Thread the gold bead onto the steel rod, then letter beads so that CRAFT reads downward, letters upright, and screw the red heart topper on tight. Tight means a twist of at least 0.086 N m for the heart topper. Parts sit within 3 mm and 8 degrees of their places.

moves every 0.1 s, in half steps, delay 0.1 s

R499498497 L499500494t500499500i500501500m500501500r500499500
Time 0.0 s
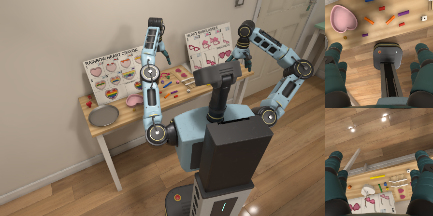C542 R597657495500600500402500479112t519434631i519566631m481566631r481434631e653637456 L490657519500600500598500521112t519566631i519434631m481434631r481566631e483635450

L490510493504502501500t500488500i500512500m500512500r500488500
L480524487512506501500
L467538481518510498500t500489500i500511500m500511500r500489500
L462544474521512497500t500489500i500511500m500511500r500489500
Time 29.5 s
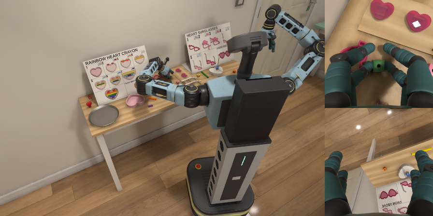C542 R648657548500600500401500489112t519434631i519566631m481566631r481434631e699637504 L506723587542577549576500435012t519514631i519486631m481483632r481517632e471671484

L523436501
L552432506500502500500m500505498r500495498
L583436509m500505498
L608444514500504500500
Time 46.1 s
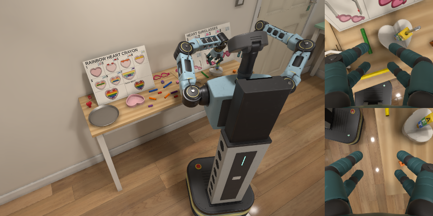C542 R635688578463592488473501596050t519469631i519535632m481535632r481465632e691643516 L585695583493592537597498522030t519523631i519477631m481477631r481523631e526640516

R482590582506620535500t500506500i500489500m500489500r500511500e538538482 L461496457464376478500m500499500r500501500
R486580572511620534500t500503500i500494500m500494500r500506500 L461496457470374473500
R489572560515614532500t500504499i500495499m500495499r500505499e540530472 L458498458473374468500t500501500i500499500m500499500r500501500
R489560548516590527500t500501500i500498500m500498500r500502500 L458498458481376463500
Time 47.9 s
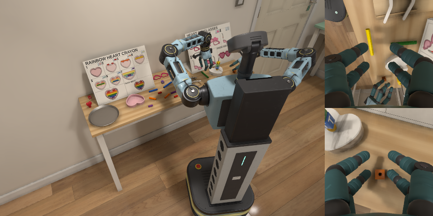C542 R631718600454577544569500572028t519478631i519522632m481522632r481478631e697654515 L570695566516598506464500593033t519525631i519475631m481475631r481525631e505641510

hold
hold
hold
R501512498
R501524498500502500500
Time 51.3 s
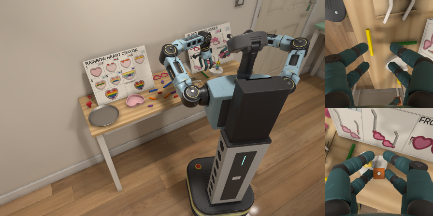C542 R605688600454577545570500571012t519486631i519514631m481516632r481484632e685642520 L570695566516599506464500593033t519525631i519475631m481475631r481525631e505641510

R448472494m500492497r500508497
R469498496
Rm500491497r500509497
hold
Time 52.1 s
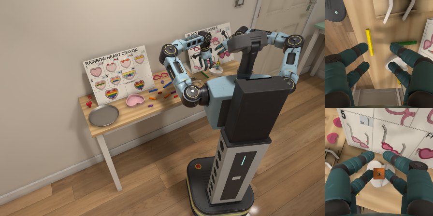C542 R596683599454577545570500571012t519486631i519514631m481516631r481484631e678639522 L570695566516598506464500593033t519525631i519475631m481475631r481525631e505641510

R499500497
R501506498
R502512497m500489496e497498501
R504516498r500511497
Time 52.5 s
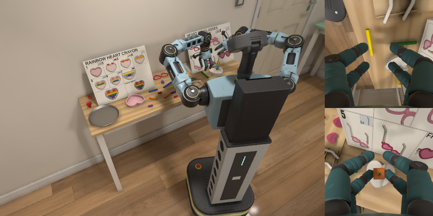C542 R596684600454577545570500571012t519486631i519514631m481516632r481484631e678639522 L570695566516598506464500593033t519525631i519475631m481475631r481525631e505641510

R501520498
R501534498
R499550497m500488496r500511496
R499558497
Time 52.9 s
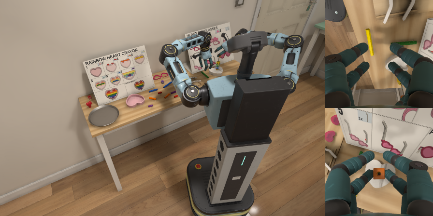C542 R597688600454577545570500571012t519486631i519514631m481516632r481484632e678639523 L570695566516598506464500593033t519525631i519475631m481475631r481525631e505641510

R499552497m500488495r500512496
R499536497
R499520497t500494500i500506500m500494496r500506496
Rt500492500i500508500m500497496r500503496
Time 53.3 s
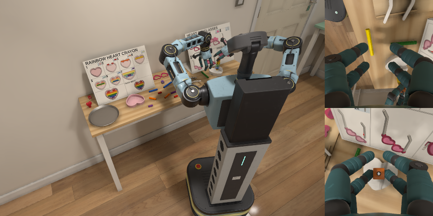C542 R597696600454577545570500571013t519485631i519514631m481516631r481484632e678642524 L570695566516598506464500593033t519525631i519475631m481475631r481525631e505641510

R499502497m500498496r500502496
Rt500497500m500498498r500501498
Rm500499499r500501499
Rm500500499r500500499
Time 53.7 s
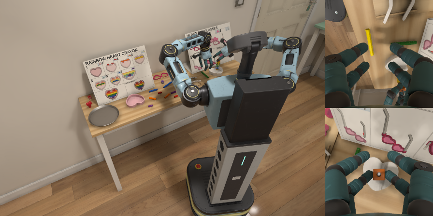C542 R596697600454577545570500571027t519478631i519522631m481517629r481483629e678643524 L570695566516598506464500593033t519525631i519475631m481475631r481525631e505641510

Rm500501500r500499500
Rm500502501r500498501
Rr500497501
Rm500503502r500496502
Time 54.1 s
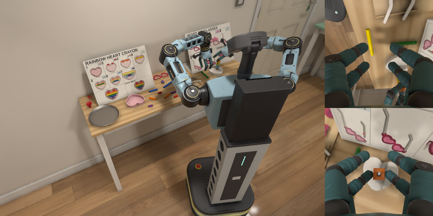C542 R597697600454577545570500571028t519478631i519522631m481518629r481482629e678643524 L570695566516598506464500593033t519525631i519475631m481475631r481525631e505641510

Rm500503502
R511490488
R526474472
R544462455e549480463
R558458442500502500500
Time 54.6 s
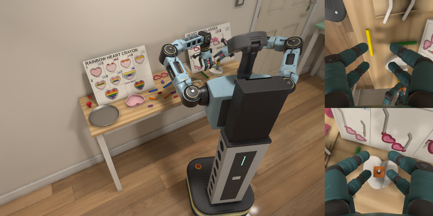C542 R598696598454577545570500571028t519478631i519522631m481522631r481478631e680642523 L570695566516598506464500593033t519525631i519475631m481475631r481525631e505641510

R568464437500504500500
R576476433498506499500
R583484430498508499500
R585492427498508499500
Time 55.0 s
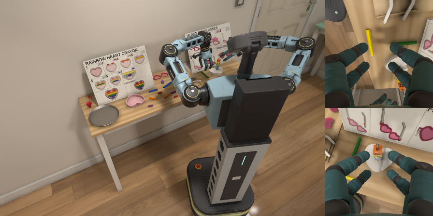C542 R609690589455576546571500570028t519478631i519522631m481522631r481478631e692640514 L570695566516598506464500593033t519525631i519475631m481475631r481525631e505641510

R570494438498506499500e569540443
R544498459498504499500
hold
hold
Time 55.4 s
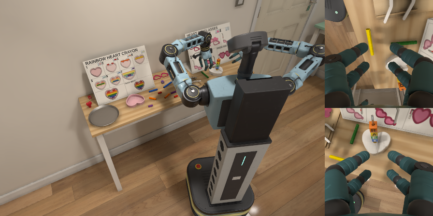C542 R621689579457576548574500567028t519478631i519522631m481522631r481478631e703645503 L570695566516598506464500593033t519525631i519475631m481475631r481525631e505641510

hold
hold
hold
B500503501
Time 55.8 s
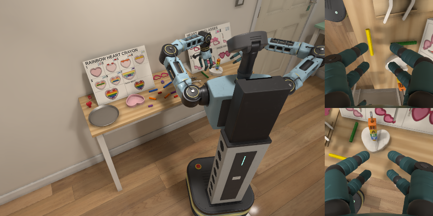C542 R621689578457577548574500567028t519478631i519522631m481522631r481478631e704645503 L570695566516599506464500593033t519525631i519475631m481475631r481525631e505641510

B499509503
B498517505
B498524508
R493496496 B497530510
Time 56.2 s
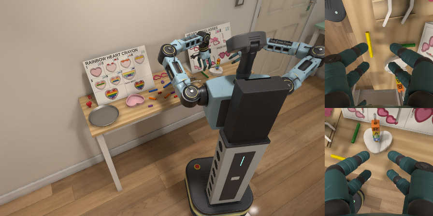C542 R618689578457577547574500567028t519478631i519522631m481522631r481478631e700645503 L566695566516599506464500593033t519525631i519475631m481475631r481525631e501641509

B496536512
B495542513
B495548515
B495554517
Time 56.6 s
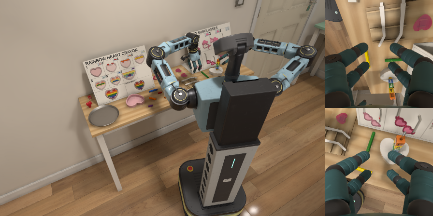C542 R598689575455577546572500570028t519478631i519522631m481522631r481478631e684645503 L548695561516599507461500592033t519525631i519475631m481475631r481525631e485641502

B494558519
B493562521
B492566522
B492570522
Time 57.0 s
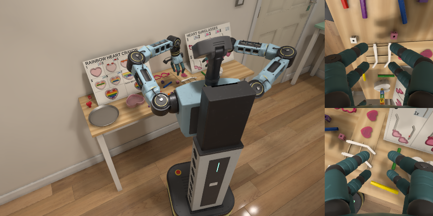C542 R568689570453577543568500574028t519478631i519522631m481522631r481478631e657645503 L518695553516599507456500590033t519525631i519475631m481475631r481525631e458641491

B492572523
B492573524
B492574525
B492575524
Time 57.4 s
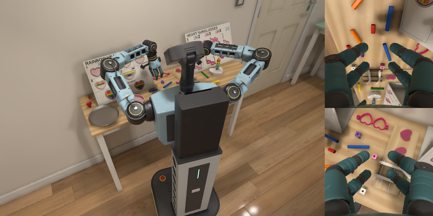C542 R530689561450577540563500578028t519478631i519522631m481522631r481478631e624645500 L481695541515598509450500586033t519525631i519475631m481475631r481525631e426641475

B491576524
B491575524
B492573524
B492571523
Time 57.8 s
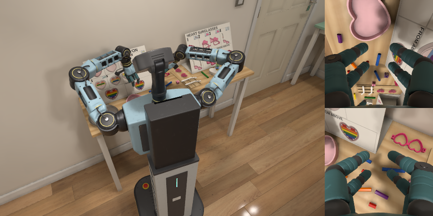C542 R491689548447577536557500582028t519478631i519522631m481522631r481478631e589645494 L444695525514598510444500583033t519525631i519475631m481475631r481525631e394641455

B492569523
B493566522
B494561520
B494557518
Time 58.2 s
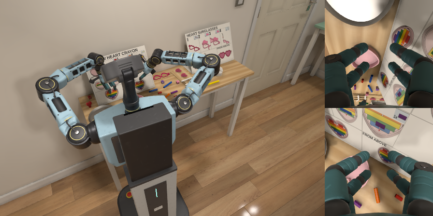C542 R456689535445577533551500586028t519478631i519522631m481522631r481478631e557645487 L410695508514598511438500579033t519525631i519475631m481475631r481525631e365641435

B494552517
B495547515
B496541513
B496535511
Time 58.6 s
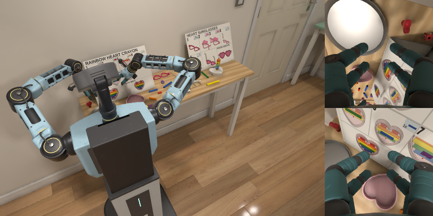C542 R429689522444577530547500588028t519478631i519522631m481522631r481478631e533645480 L385695494513598511435500576033t519525631i519475631m481475631r481525631e344641419

B497529510
B498522507
B499515505
B499508503
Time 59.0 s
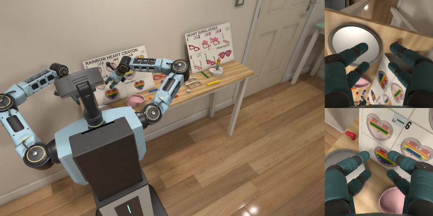C542 R415689515443577529545500590028t519478631i519522631m481522631r481478631e520645476 L371695485513598512432500574033t519525631i519475631m481475631r481525631e332641409

hold
hold
hold
hold
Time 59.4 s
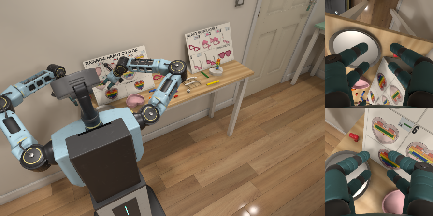C542 R413689514443577528544500590028t519478631i519522631m481522631r481478631e517645475 L369695484513598512432500573033t519525631i519475631m481475631r481525631e330641407

hold
L503518528500502500500
L509538559
L511556584500504500500
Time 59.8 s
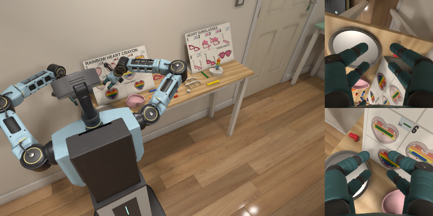C542 R413689514443577528544500590028t519478631i519522631m481522631r481478631e517645475 L369695484513598512432500573033t519525631i519475631m481475631r481525631e331641408

L513562593
L512562587503504499500
L511560577504504501500
L507558555
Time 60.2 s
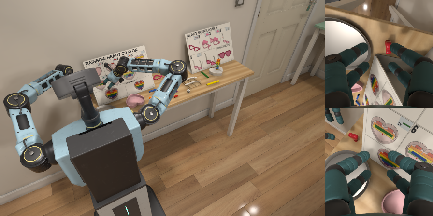C542 R413689514443577528544500590028t519478631i519522631m481522631r481478631e517645475 L372705499513599510434501575033t519525631i519475631m481475631r481525631e341649420

L504554534
L502540516
hold
hold
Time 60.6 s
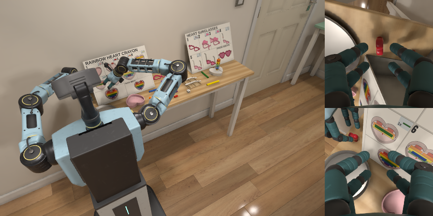C542 R413689514442577528544500590028t519478631i519522631m481522631r481478631e517645475 L373714507513598511435501576033t519525631i519475631m481475631r481525631e348655426

hold
hold
L499512497
L499526494
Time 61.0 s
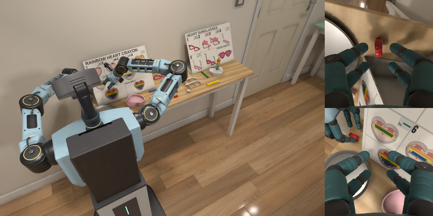C542 R413689514442577528544500590028t519478631i519522631m481522631r481478631e517645475 L373715507513598512435500576033t519525631i519475631m481475631r481525631e348656426

L499534494
L499530494
L499518497
hold
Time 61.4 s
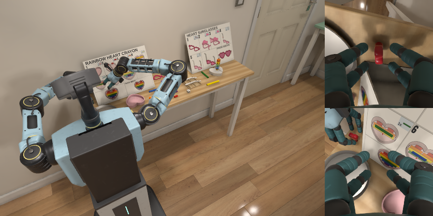C542 R413689514442577528544500590028t519478631i519522631m481522631r481478631e517645475 L373720507513598512435500576033t519525631i519475631m481475631r481525631e347658426

L499502497
Lt500494500i500505500m500504500r500495500
L499500497
Lt500494500i500505500m500504500r500495500
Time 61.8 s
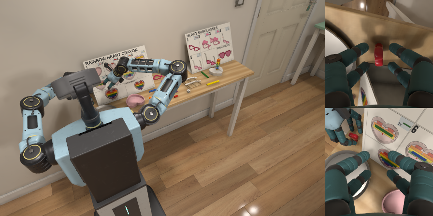C542 R413689514442577528544500590028t519478631i519522631m481522631r481478631e517645475 L373721507513598512435500576028t519522631i519477631m481477631r481523631e347658426

Lt500494500i500505500m500504500r500495500
Lt500494500i500505500m500504500r500495500
Lt500494500i500505500m500504500r500495500
Lt500495500i500505500m500504500r500495500
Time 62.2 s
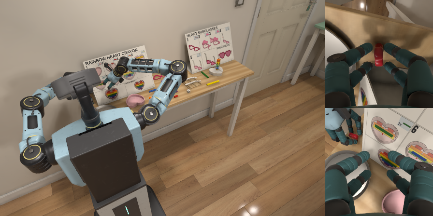C542 R413689514442577528544500590028t519478631i519522631m481522631r481478631e517645475 L373721507513598512435500576015t519514631i519483631m481481631r481517631e347658426

Li500505500m500504500r500495500
Lt500499500i500501500m500504501r500495500
Li500500499m500504500
Lt500497499i500504499m500501500r500498499
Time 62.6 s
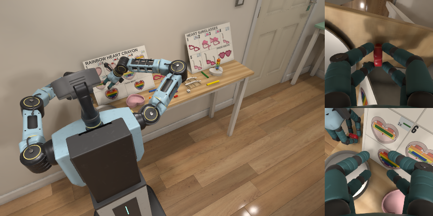C542 R413689514442577528544500590028t519478631i519522631m481522631r481478631e517645475 L373721507513598512435500576011t519512632i519485632m481485631r481513632e347658426

Lt500491496i500513495m500510496r500490495
Lt500486493i500522490m500518491r500481490
Lt500483492i500526487m500524488r500476488
Li500526487m500523488
